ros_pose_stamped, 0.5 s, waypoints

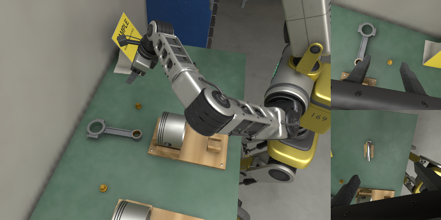R 370 -162 358, 0 0 -100, -82 -57 0, 110. L 540 251 275, 48 14 -87, 33 -94 3, 60. Base. Camera 142 719 878, 30 -51 -81, -87 -49 -1
right_pose: {position: {x: 0.3696, y: -0.1619, z: 0.3581}, orientation: {x: 0.886, y: -0.465, z: 0.000, w: 0.001}}
right_gripper: {position: 0.1100}
left_pose: {position: {x: 0.5398, y: 0.2511, z: 0.2746}, orientation: {x: -0.952, y: -0.164, z: -0.256, w: 0.029}}
left_gripper: {position: 0.0601}
base: {forward: 0.0000, left: 0.0000, turn_left: 0.000}

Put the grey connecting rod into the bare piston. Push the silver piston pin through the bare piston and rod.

right_pose: {position: {x: 0.3698, y: -0.1614, z: 0.3586}, orientation: {x: 0.556, y: -0.831, z: 0.000, w: 0.001}}
left_pose: {position: {x: 0.5674, y: 0.2894, z: 0.2278}, orientation: {x: -0.792, y: -0.424, z: -0.437, w: 0.043}}
base: {forward: -0.0001, left: 0.0001, turn_left: 0.000}
